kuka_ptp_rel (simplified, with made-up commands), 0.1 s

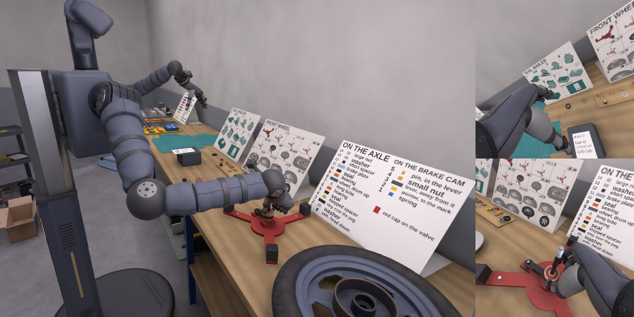R joints -21 54 30 86 91 -64 -17, 413 -530 67, 1 42 -91, 100 -3 0, 16, tips 16 26 125, 16 70 125, 6 45 63, -10 43 56, -22 42 51. L joints 81 38 -60 106 56 -97 57, 573 148 319, 0 0 -100, -100 0 0, 96, tips 15 12 123, 21 -106 124, 4 -106 125, -13 -107 122, -28 -104 102. Torso joints 715. Base. Camera -177 -1019 523, 63 70 -34, 75 -66 2

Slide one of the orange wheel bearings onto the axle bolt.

R: GRIP(1.0)
